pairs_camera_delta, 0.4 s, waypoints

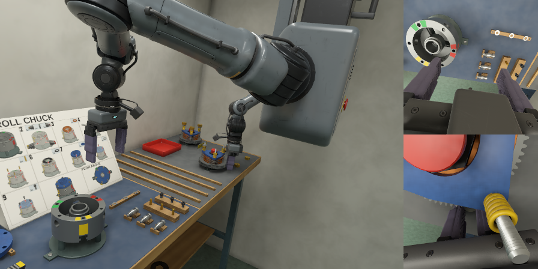R 135 154 1369, -13 95 28, -3 -28 96, 21. L -265 50 784, -14 95 28, 48 -18 86, 94. Base. Camera 1376, 14 -95 -28

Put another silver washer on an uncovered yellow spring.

R: position x=+10 y=-72 z=-21 rotation rx=+0.0 ry=+0.0 rz=+0.2 grip=-10 | L: position x=+0 y=+0 z=+0 | base forward=+0 left=+0 turn_left=+0.0
